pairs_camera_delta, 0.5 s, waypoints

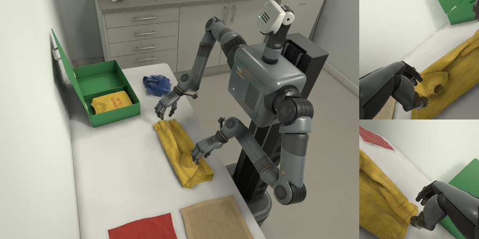R -73 -21 1479, -21 78 59, -80 21 -57, 41, tips 17 18 124, 26 75 125, 6 75 125, -15 76 121. L 99 174 1296, -20 74 64, 90 -11 41, 41, tips 16 -18 124, 26 -75 125, 6 -76 125, -15 -76 121. Base. Camera 1106, 5 -71 -70

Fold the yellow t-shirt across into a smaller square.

R: position x=+3 y=-43 z=-42 rotation rx=+0.0 ry=+0.0 rz=+0.0 thumb thumb_x=+0 thumb_y=+0 thumb_z=+0 index index_x=+0 index_y=+0 index_z=+0 middle middle_x=+0 middle_y=-1 middle_z=+0 ring ring_x=+0 ring_y=+0 ring_z=+0 | L: position x=+3 y=-42 z=-42 rotation rx=+0.0 ry=+0.0 rz=+0.0 grip=-1 thumb thumb_x=+0 thumb_y=+0 thumb_z=+0 index index_x=+0 index_y=+0 index_z=+0 middle middle_x=+0 middle_y=+1 middle_z=+0 ring ring_x=+0 ring_y=+0 ring_z=+0 | base forward=+0 left=+0 turn_left=+0.0
